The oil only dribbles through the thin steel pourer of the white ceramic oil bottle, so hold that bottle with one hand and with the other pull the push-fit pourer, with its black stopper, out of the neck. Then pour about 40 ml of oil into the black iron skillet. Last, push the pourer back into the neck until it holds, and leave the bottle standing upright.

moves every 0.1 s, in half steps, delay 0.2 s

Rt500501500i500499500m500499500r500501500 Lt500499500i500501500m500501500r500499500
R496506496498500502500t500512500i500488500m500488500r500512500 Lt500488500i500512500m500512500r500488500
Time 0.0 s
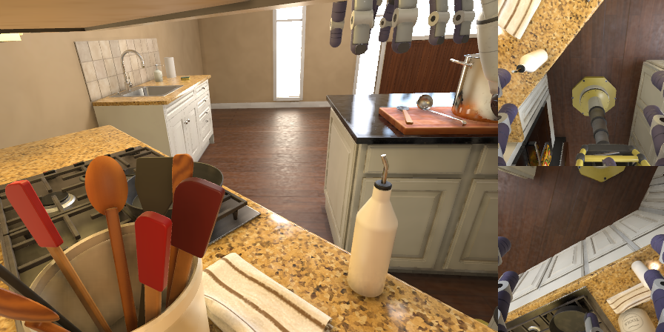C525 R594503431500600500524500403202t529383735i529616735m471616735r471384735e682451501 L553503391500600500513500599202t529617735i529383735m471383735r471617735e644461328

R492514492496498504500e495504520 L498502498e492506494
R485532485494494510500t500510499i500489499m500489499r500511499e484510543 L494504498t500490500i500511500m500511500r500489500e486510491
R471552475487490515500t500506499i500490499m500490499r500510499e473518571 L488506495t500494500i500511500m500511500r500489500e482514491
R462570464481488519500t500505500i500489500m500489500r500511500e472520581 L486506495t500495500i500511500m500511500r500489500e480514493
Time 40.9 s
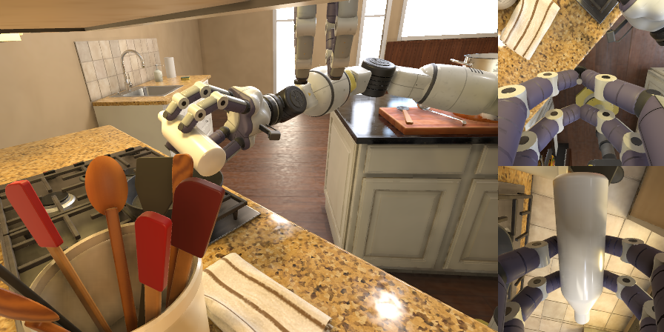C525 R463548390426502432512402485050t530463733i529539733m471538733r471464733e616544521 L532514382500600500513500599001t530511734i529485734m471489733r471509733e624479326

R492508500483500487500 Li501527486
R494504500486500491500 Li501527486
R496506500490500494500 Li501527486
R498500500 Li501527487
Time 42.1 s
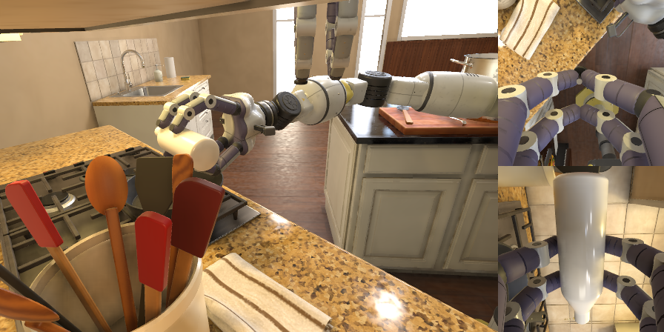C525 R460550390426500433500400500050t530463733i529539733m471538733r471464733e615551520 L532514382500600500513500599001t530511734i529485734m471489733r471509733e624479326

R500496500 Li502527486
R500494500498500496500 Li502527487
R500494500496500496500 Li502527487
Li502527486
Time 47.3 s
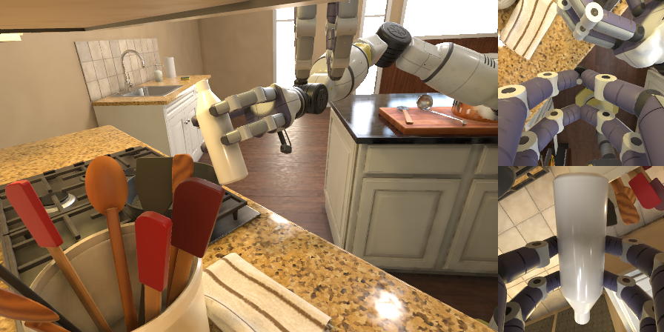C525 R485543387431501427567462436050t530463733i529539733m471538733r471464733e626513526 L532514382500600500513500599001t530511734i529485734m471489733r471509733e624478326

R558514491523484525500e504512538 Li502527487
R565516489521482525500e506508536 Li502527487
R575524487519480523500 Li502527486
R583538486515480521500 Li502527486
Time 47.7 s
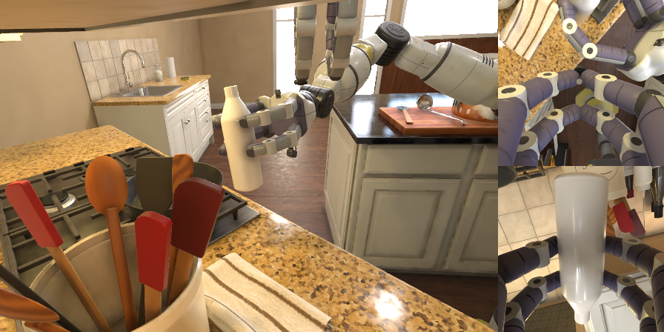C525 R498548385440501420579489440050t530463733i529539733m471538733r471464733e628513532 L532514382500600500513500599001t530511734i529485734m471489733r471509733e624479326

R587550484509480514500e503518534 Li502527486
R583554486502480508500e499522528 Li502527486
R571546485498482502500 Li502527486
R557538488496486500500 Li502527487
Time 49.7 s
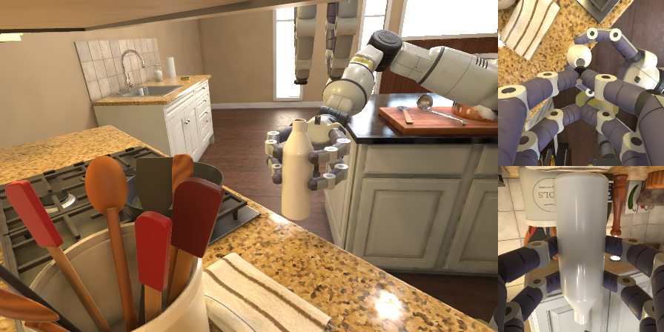C525 R523563380455500411589499455050t530463733i529539733m471538733r471464733e628520542 L532514382500600500513500599001t530511734i529485734m471489733r471509733e624478326

Li502527486
Li502527486
Li502527487
Li502527487
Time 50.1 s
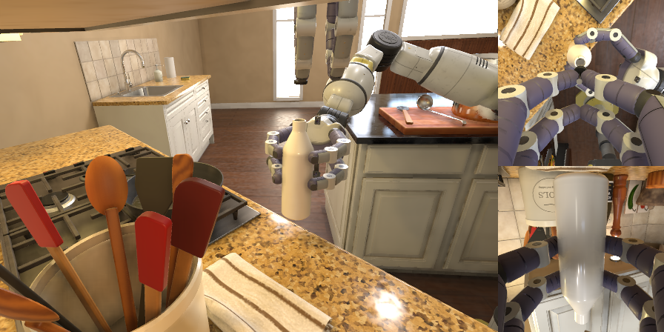C525 R523563380455500411589499455050t530463733i529539733m471538733r471464733e628520542 L532514382500600500513500599001t530511734i529485734m471489733r471509733e624478326

Li502527486
Li502527486
Li502527486
Li502527486
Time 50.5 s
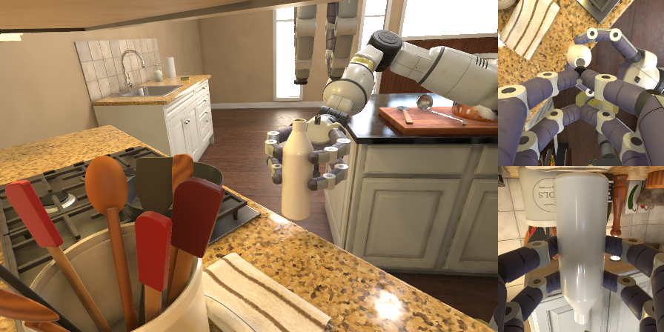C525 R523563380455500411589499455050t530463733i529539733m471538733r471464733e628520542 L532514382500600500513500599001t530511734i529485734m471489733r471509733e624478326

Li502527487
Li502527487
Li502527486
Li502527486
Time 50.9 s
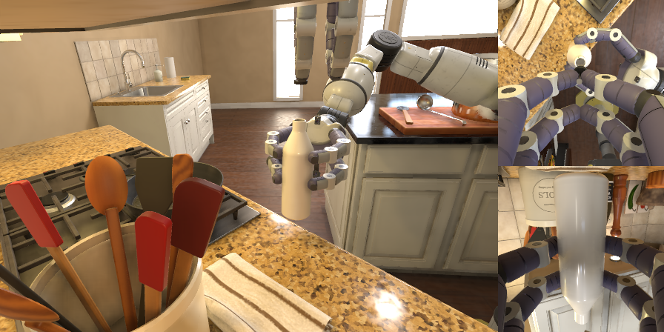C525 R523563380455500411589499455050t530463733i529539733m471538733r471464733e628520542 L532514382500600500513500599001t530511734i529485734m471489733r471509733e624478326

Li502527486
Li502527486
Li502527486
Li502527487
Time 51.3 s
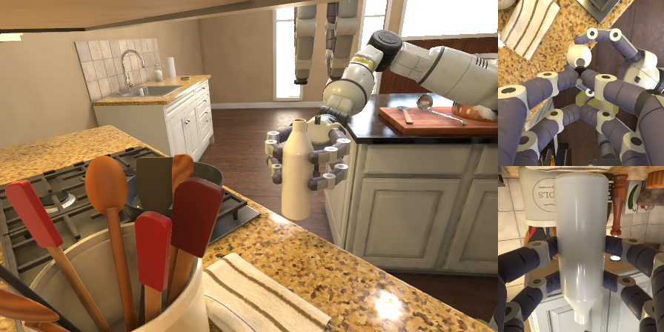C525 R523563380455500411589499455050t530463733i529539733m471538733r471464733e628520542 L532514382500600500513500599001t530511734i529485734m471489733r471509733e624478326

Li502527487
Li502527486
Li502527486
Li502527486
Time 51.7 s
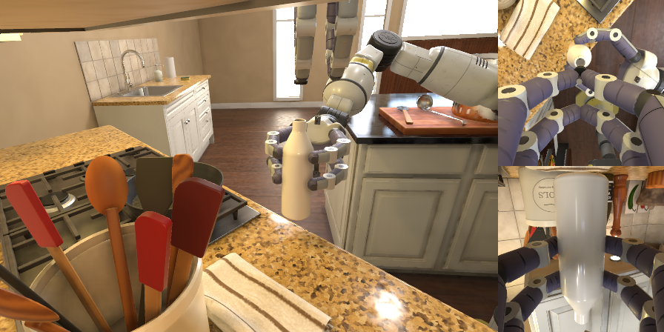C525 R523563380455500411589499455050t530463733i529539733m471538733r471464733e628520542 L532514382500600500513500599001t530511734i529485734m471489733r471509733e624478326

Li502527486
Li502527486
Li502527487
Li502527487
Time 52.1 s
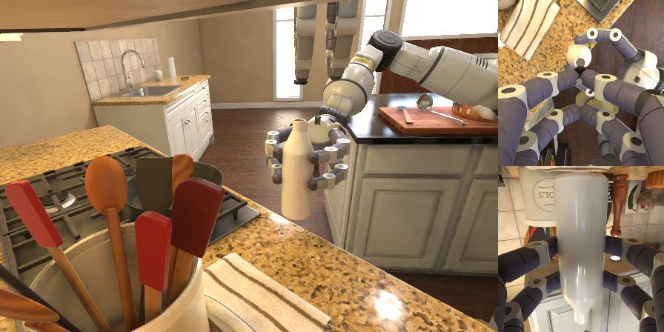C525 R523563380455500411589499455050t530463733i529539733m471538733r471464733e628520542 L532514382500600500513500599001t530511734i529485734m471489733r471509733e624478326

Li502527486
Li502527486
Li502527486
Li502527486
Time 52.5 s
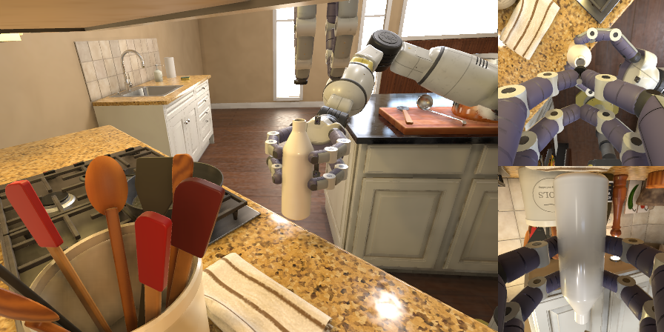C525 R523563380455500411589499455050t530463733i529539733m471538733r471464733e628520542 L532514382500600500513500599001t530511734i529485734m471489733r471509733e624478326

Li502527487
Li502527487
Li502527486
Li502527486
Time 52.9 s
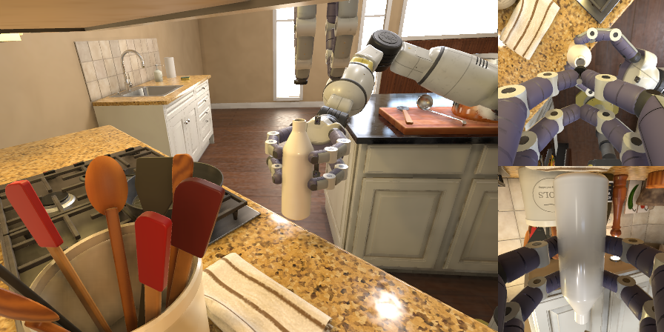C525 R523563380455500411589499455050t530463733i529539733m471538733r471464733e628520542 L532514382500600500513500599001t530511734i529485734m471489733r471509733e624478326

Li502527486
Li502527486
Li502527487
L500502500i502527487
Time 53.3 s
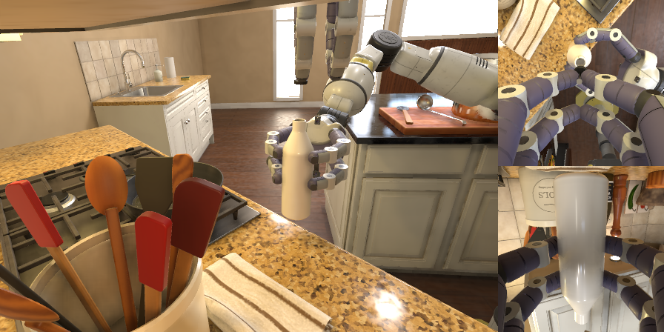C525 R523563380455500411589499455050t530463733i529539733m471538733r471464733e628520542 L532514382500600500513500599001t530511734i529485734m471489733r471509733e624478326

R500498498 L500510500i502527486
L502520500i502527486
L502532500i502527486
L500538500t500484493i502530485m500527487r500474487
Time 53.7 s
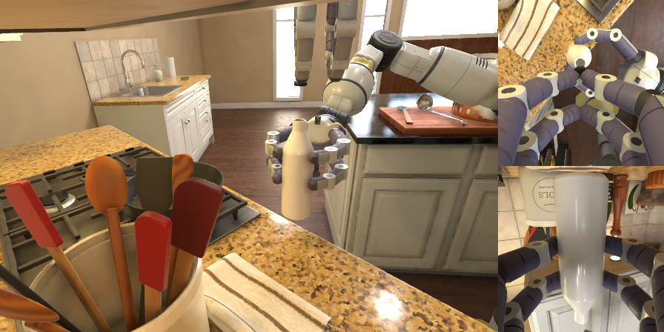C525 R523563380455500411589499455050t530463733i529539733m471538733r471464733e628520542 L532517382500600500513500599001t530511734i529485734m471489733r471509733e624479324

L500544500t500485493i502529485m500526487e499502470
R500500500e502494496 L500542500t500482492i502532483m500529485r500471485e501500472
L500536500t500479489i502538479m500535481r500466480
L500530500t500475487i502543475m500540477r500461477
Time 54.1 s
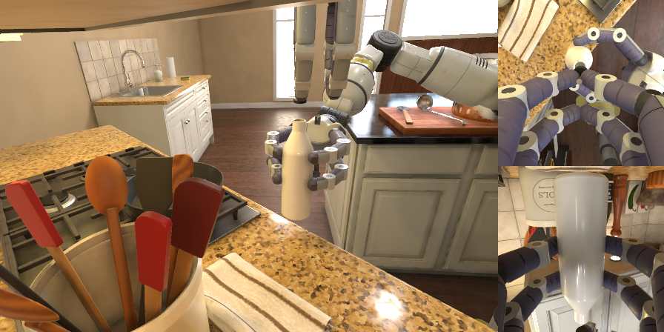C525 R523563380455500411589499455050t530463733i529539733m471538733r471464733e628520542 L532526382500600499513501599000t530511733i529485734m471490733r471509733e624479319

L500526500t500472485i502547471m500544473r500456473
L500520500t500476487i502543475m500539477r500461477
L502514500t500481491i502536481m500532483r500468483
L502512500t500486494i502528486m500525488r500475488
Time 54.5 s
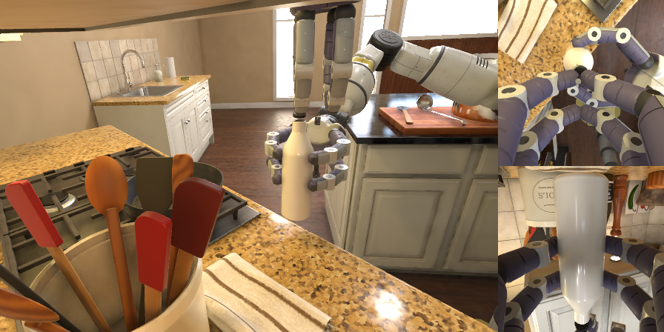C525 R523563380455500411589499455050t530463733i529539733m471538733r471464733e628519542 L532531382500600500513500599000t529510733i529485733m471490733r471508733e623480315

L500512500t500487495i502527487m500524489r500477489
L500514500t500485493i502529485m500527487r500474486
L500518500t500480491i502534482m500532483r500468483
L500520500t500476488i502539478m500537479r500463479
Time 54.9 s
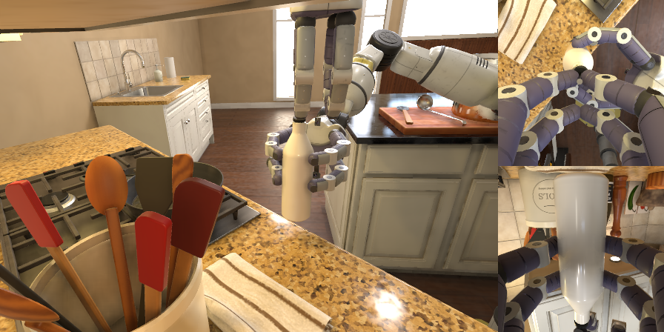C525 R523564380455500411589499455050t530463733i529539733m471538733r471464733e628520542 L532532382499600500513500599000t529511734i529485733m471490733r471509733e623480314

L500522500t500473485i502544474m500542475r500458474
L500524500t500469483i502548470m500547471r500454470
L500526500t500464479i500551469m500551467r500450466e496504498
R502484500500500502500 L500528500e496506500
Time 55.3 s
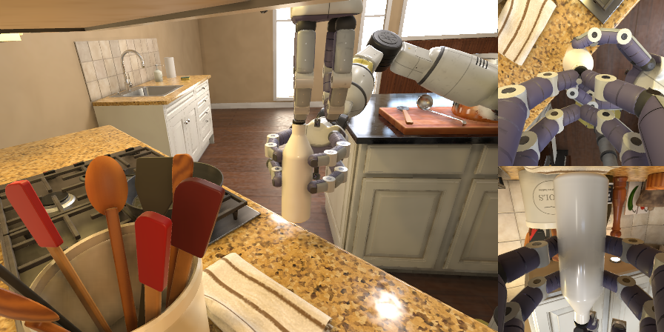C525 R523565380455500411589499455050t530463733i529539733m471538733r471464733e628520541 L532534382498600500513500599000t529511733i529485733m471490733r471508733e623480312

R502484500 L500528500
hold
hold
hold
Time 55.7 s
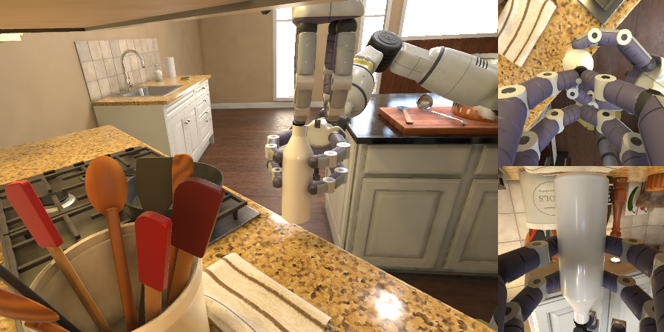C525 R523565380455500411589499455050t530463733i529539733m471537733r471464733e628520542 L532534382497600500513500599000t529510733i529485733m471490733r471508733e624479312

hold
hold
L500512500
L500500500
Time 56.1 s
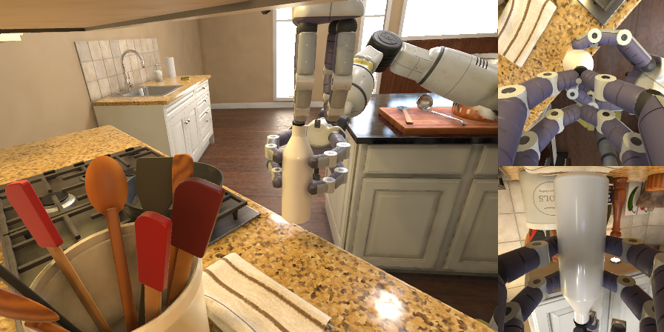C525 R523565380455500411589499455050t530463733i529539733m471537733r471464733e628520542 L532534382497600500513500599000t529510733i529485733m471490733r471508733e625479312

L500494500
L500494500
L500496500
L500494500
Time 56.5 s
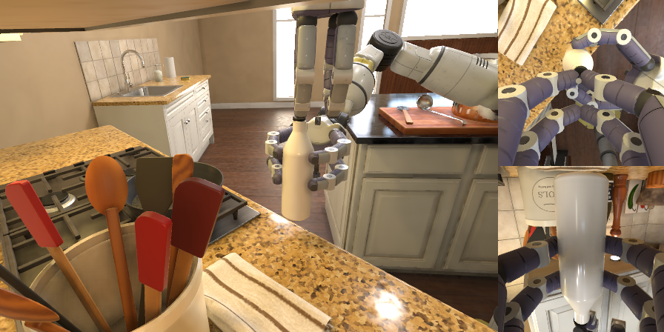C525 R523563380455500411589500455050t530463733i529539733m471538733r471464733e628519542 L532531382498600500513500599000t529510733i529485733m471490733r471508733e624479314

hold
hold
R500504500 Lt500469482i500546473m500545472r500455471
Lt500474486i500539479m500538478r500462478
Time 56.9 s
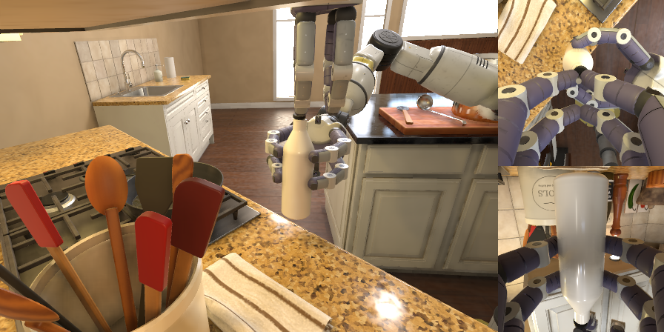C525 R523562380455500411589500455050t530463733i529539733m471538733r471464733e628519542 L532531382500600500513500599000t529510733i529485733m471490733r471508733e623480315

Lt500479490i500532484m500531483r500468483
Lt500484493i500525489m500524488r500476488
L500498500t500485493i500524489
L500494500
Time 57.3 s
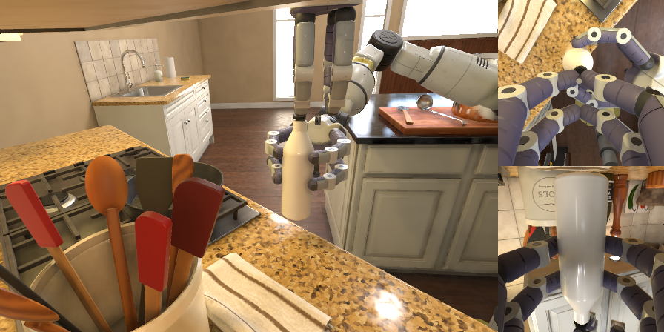C525 R523563380455500411589500455050t530463733i529539733m471538733r471464733e628519542 L532531382500600500513500599000t529511733i529485733m471490733r471509733e623480315

L500492500
hold
hold
hold
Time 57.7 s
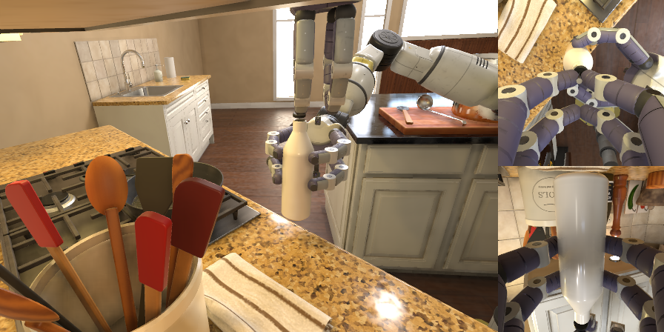C525 R523563380455500411589500455050t530463733i529539733m471538733r471464733e628519542 L532530382500600500513500599000t529511733i529485733m471490733r471509733e623480316

hold
hold
hold
hold
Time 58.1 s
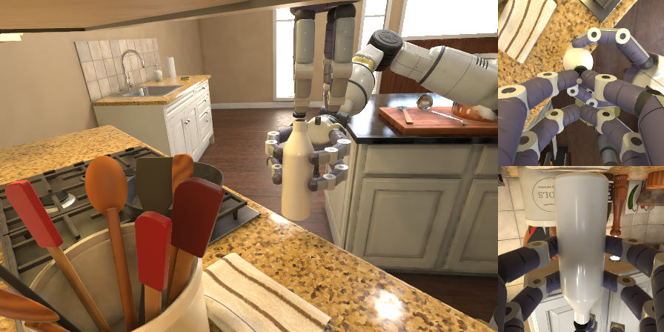C525 R523563380455500411589500455050t530463733i529539733m471538733r471464733e628519542 L532530382500600500513500599000t529511733i529485733m471490733r471509733e623480316

hold
hold
hold
hold
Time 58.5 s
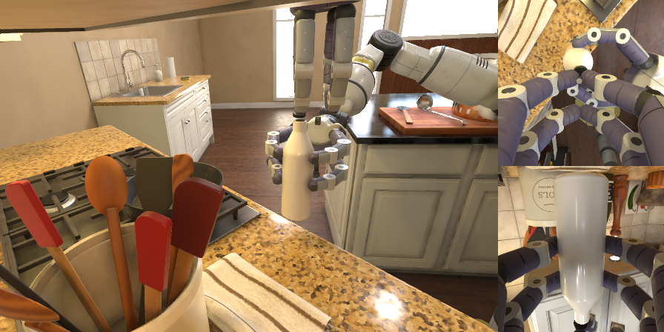C525 R523563380455500411589500455050t530463733i529539733m471538733r471464733e628519542 L532530382500600500513500599000t529511733i529485733m471490733r471509733e623480316

hold
hold
hold
hold
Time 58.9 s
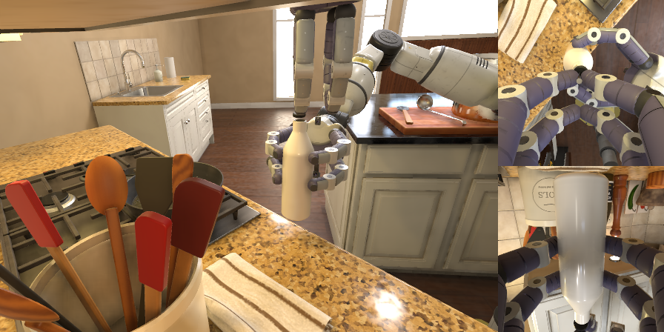C525 R523563380455500411589500455050t530463733i529539733m471538733r471464733e628519542 L532530382500600500513500599000t529511733i529485733m471490733r471509733e623480316

hold
hold
hold
hold
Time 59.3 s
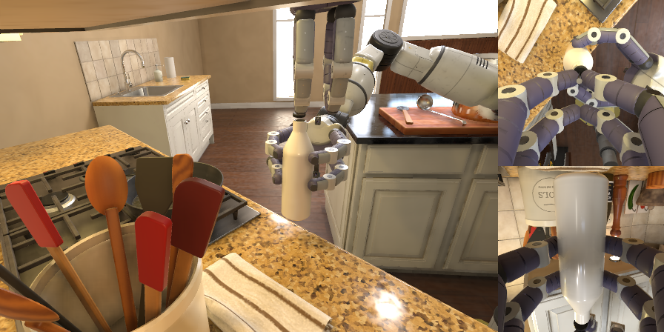C525 R523563380455500411589500455050t530463733i529539733m471538733r471464733e628519542 L532530382500600500513500599000t529511733i529485733m471490733r471509733e623480316

hold
hold
hold
hold
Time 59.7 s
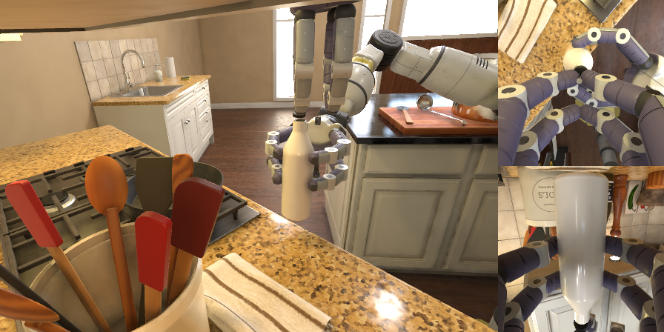C525 R523563380455500411589500455050t530463733i529539733m471538733r471464733e628519542 L532530382500600500513500599000t529511733i529485733m471490733r471509733e623480316

hold
hold
hold
hold
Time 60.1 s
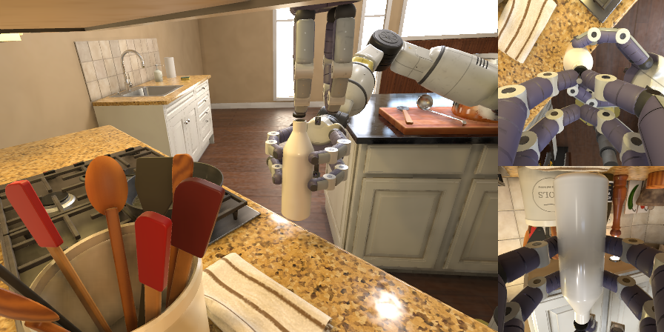C525 R523563380455500411589500455050t530463733i529539733m471538733r471464733e628519542 L532530382500600500513500599000t529511733i529485733m471490733r471509733e623480316

hold
hold
hold
hold
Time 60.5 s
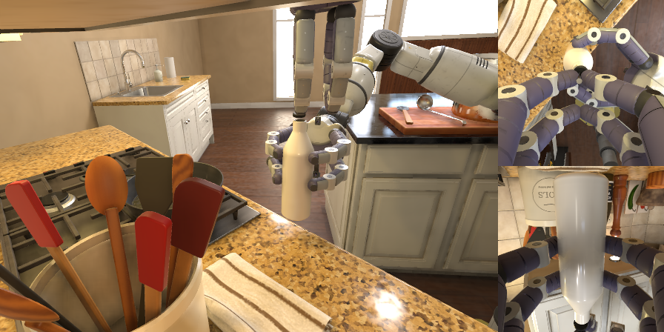C525 R523563380455500411589500455050t530463733i529539733m471538733r471464733e628519542 L532530382500600500513500599000t529511733i529485733m471490733r471509733e623480316

hold
hold
hold
hold
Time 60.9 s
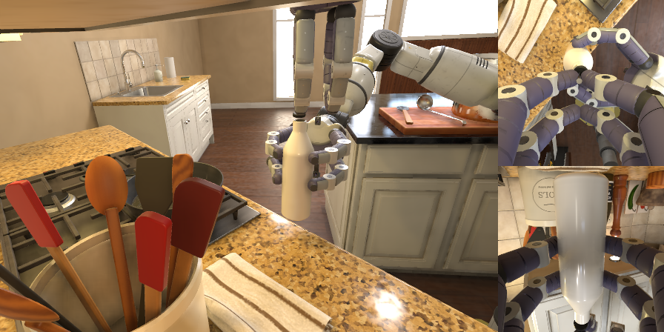C525 R523563380455500411589500455050t530463733i529539733m471538733r471464733e628519542 L532530382500600500513500599000t529511733i529485733m471490733r471509733e623480316

hold
hold
hold
hold
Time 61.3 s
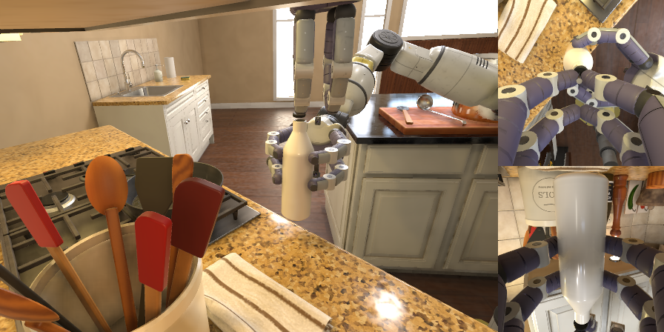C525 R523563380455500411589500455050t530463733i529539733m471538733r471464733e628519542 L532530382500600500513500599000t529511733i529485733m471490733r471509733e623480316

hold
hold
hold
hold
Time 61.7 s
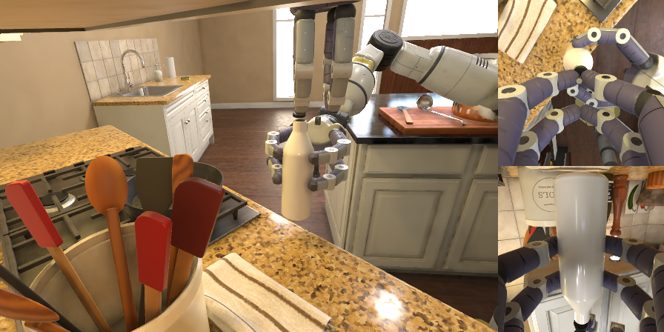C525 R523563380455500411589500455050t530463733i529539733m471538733r471464733e628519542 L532530382500600500513500599000t529511733i529485733m471490733r471509733e623480316

hold
hold
hold
hold
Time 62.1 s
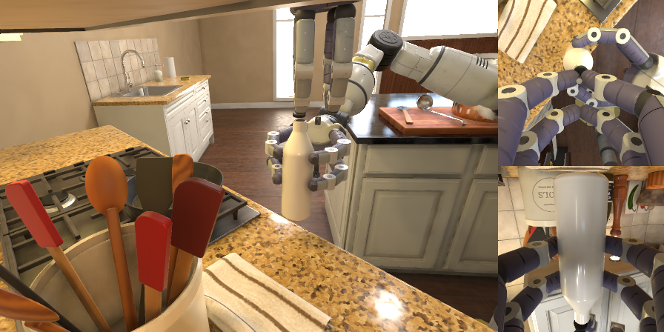C525 R523563380455500411589500455050t530463733i529539733m471538733r471464733e628519542 L532530382500600500513500599000t529511733i529485733m471490733r471509733e623480316

hold
hold
hold
hold
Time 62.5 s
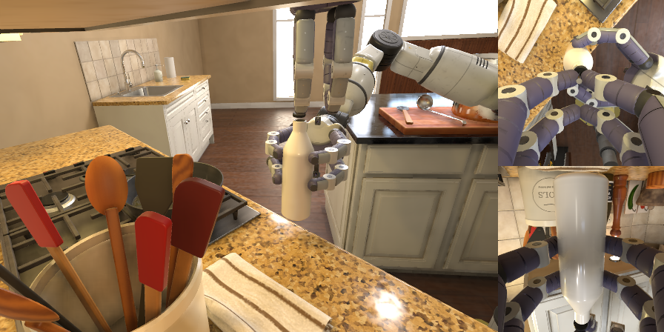C525 R523563380455500411589500455050t530463733i529539733m471538733r471464733e628519542 L532530382500600500513500599000t529511733i529485733m471490733r471509733e623480316

hold
hold
hold
hold
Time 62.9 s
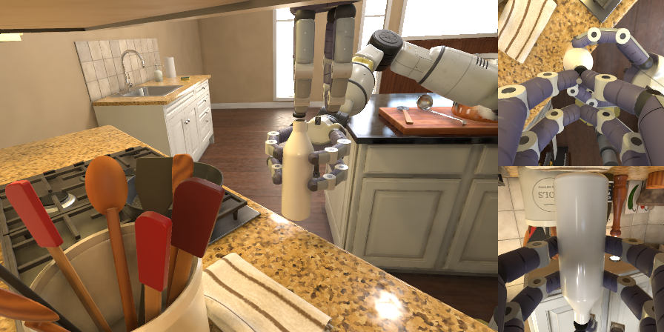C525 R523563380455500411589500455050t530463733i529539733m471538733r471464733e628519542 L532530382500600500513500599000t529511733i529485733m471490733r471509733e623480316

hold
hold
hold
hold
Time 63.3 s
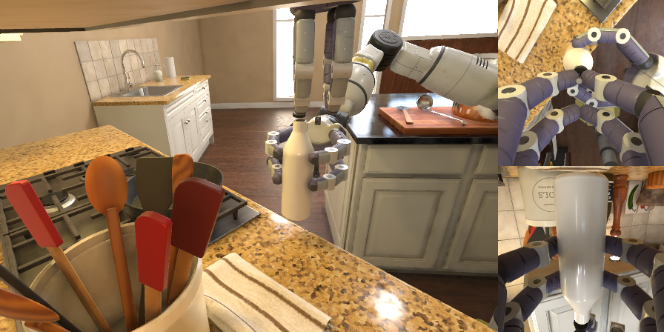C525 R523563380455500411589500455050t530463733i529539733m471538733r471464733e628519542 L532530382500600500513500599000t529511733i529485733m471490733r471509733e623480316

hold
hold
hold
hold
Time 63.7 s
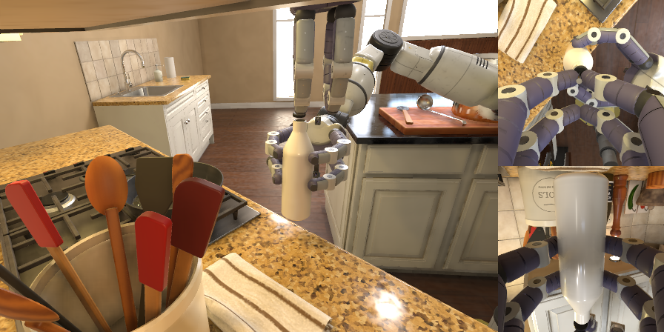C525 R523563380455500411589500455050t530463733i529539733m471538733r471464733e628519542 L532530382500600500513500599000t529511733i529485733m471490733r471509733e623480316

hold
hold
hold
hold
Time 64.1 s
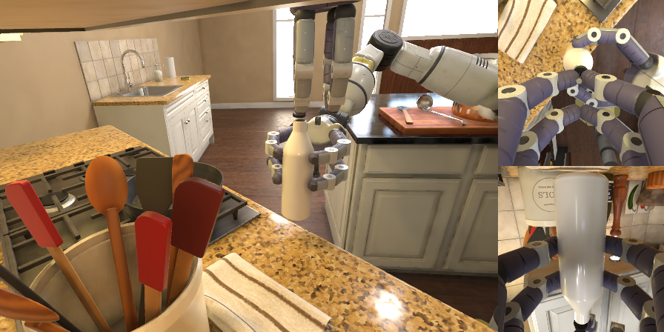C525 R523563380455500411589500455050t530463733i529539733m471538733r471464733e628519542 L532530382500600500513500599000t529511733i529485733m471490733r471509733e623480316

hold
hold
hold
hold
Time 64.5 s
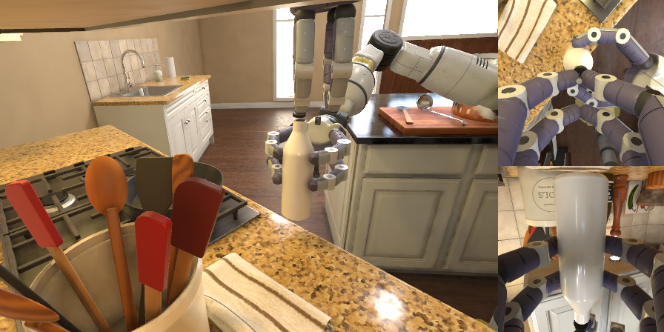C525 R523563380455500411589500455050t530463733i529539733m471538733r471464733e628519542 L532530382500600500513500599000t529511733i529485733m471490733r471509733e623480316

hold
hold
hold
Li500525488m500524488r500476488
